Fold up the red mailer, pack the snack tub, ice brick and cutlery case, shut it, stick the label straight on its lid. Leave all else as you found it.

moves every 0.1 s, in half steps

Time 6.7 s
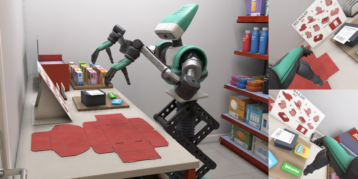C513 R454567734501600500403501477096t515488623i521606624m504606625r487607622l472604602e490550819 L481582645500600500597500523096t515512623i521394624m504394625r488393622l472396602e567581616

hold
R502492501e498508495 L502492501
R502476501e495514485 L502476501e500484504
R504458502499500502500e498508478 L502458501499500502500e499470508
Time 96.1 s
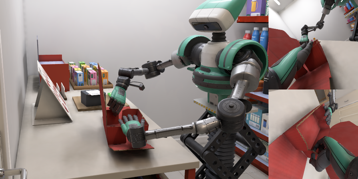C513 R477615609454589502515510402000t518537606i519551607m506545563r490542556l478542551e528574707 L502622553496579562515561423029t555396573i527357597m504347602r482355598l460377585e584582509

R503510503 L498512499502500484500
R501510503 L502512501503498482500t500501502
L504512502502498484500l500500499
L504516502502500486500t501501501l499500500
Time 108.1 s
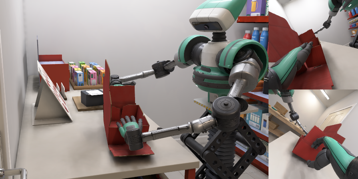C513 R487605627511573433511432428050t515515624i523578625m506582626r490540566l478539560e543576722 L503623553508577564525561424029t554396574i527357597m504347602r482355598l460377585e581581510

R499488480496498498500m500499500 Lt502501501
R501482466493500497500m501499500
R503492462490500498500e499526482
R502506468492500499500e501530481 Lt501501502l499503503
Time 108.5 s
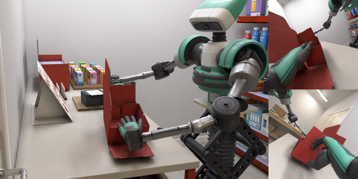C513 R488602621512570429511428431049t515515624i523578625m507579625r490540566l478539560e543578720 L503623553507577564525561424029t555396574i527357597m504347602r482355598l460377584e581581510

R501516472494500500500m500501500e501526483 Ll499503504
R500518474496500498500 Lt502502502
R498526478i501501500
R499528480i501503501 Ll498503503
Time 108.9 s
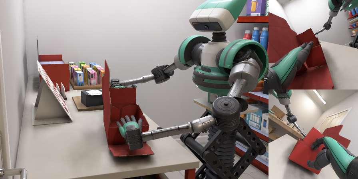C513 R489605618512567427511426434046t515515624i523575625m507576624r490540566l478539560e543583717 L503623554507577564525561424030t555396575i527357597m504347602r482355598l460376584e581581510

R499522482500500500500i501505501
Rm499505502 Ll498503503
Ri501507501 Lt501501501l498504505
Rm499505502 Ll499504505
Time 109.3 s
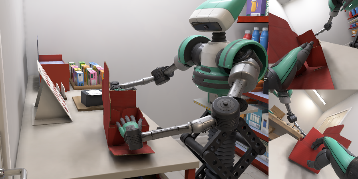C513 R489607616512566426511425435046t515515624i523575625m506576625r490540566l478539560e543584715 L503623554508577564525560424030t556397575i527357597m504347602r482355598l459376584e581581510

Ri501507501m500506502
R499504491503500499500i501508501 Lt500500501l500506506
R501508483 Lt500499500l500507507
R501514472i501508501 Ll500508508
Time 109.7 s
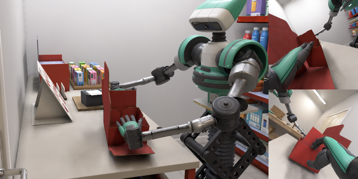C513 R489608616512566426511425434047t515515624i524576626m507578626r490540566l478539560e543584715 L503622553506577564524561424030t557397575i527357597m504347602r482355598l460378586e581581510

R501518472 Lt500500499l499503503
R499520480i501509500m499505500 Lt499499500
R499520487 Ll499501500
R498520488 Lt499499500l500501500
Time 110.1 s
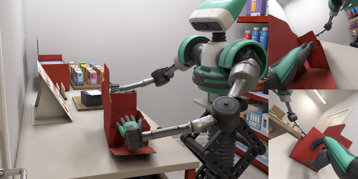C513 R489611614512566426511425435048t515515624i524577625m506579625r490540566l478539560e542586713 L502622553506577564524561424030t557397574i527357597m504347602r482355598l460379588e581581510

R497520490504500500500i500509500m500505501 Lt498499500l500501500
R498522488506500500500m500503501 Lt499500500l500501500
R499520487511500500500 Lt498500500l500501499
R501518487513500501500i500504501m500501501 Lt499500500l500501499
